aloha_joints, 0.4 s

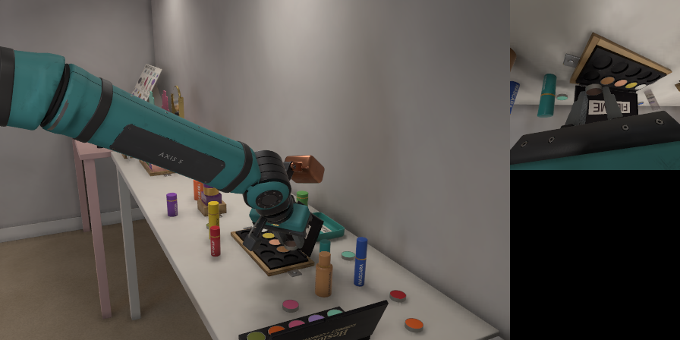R joints 10 1 117 36 33 -56, 744 -50 56, 58 22 -79, -35 94 1, 29. Camera 79 -654 492, 65 70 -30, 73 -68 0
[0.176, 0.018, 2.045, 0.622, 0.572, -0.970, 0.26]

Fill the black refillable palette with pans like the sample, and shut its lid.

[0.175, 0.035, 2.071, 0.662, 0.537, -1.017, 0.25]
